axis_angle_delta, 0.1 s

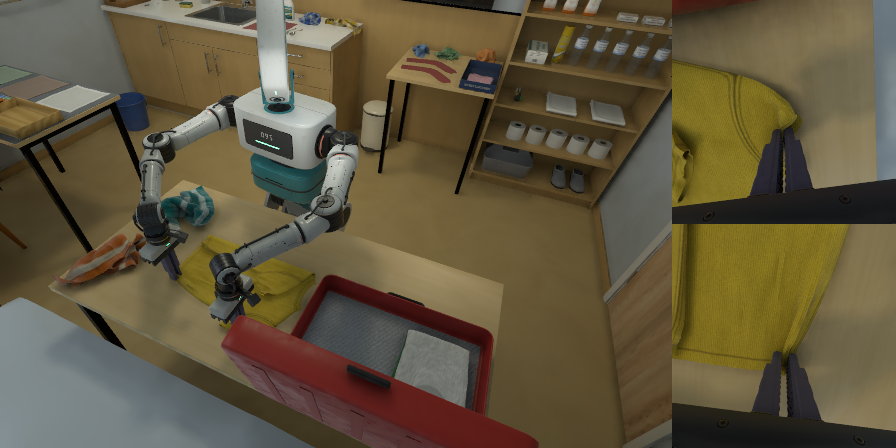R 575 -80 15, 0 1 -100, 99 12 0, 8. L 612 227 14, 1 0 -100, 99 11 1, 4. Base. Camera 977 731 968, -64 -35 -69, -50 86 3

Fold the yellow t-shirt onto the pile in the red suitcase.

right position: -0.2 -0.1 -0.5; rotation: -0.20 0.98 -0.04 0.4; gripper: 0.8
left position: -0.3 0.1 -0.6; rotation: 0.06 1.00 0.03 0.6; gripper: 0.5
base: 0.0 0.0 0.0
